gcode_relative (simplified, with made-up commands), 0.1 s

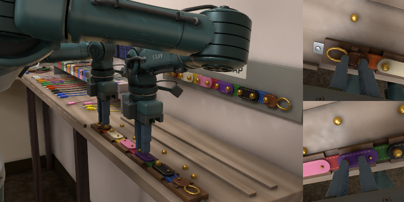R 357 -38 30, -1 1 -100, 1 -100 -1, 18. L 355 207 31, -1 0 -100, 1 -100 0, 18. Base. Camera -30 -771 359, 47 84 -25, 87 -49 0

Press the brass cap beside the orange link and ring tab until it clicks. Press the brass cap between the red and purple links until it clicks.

T1 G91 G1 X4.5 Y1.3 Z5.4 A0.0 B-0.2 C0.0 S17.8
T2 G91 G1 X4.4 Y1.0 Z5.5
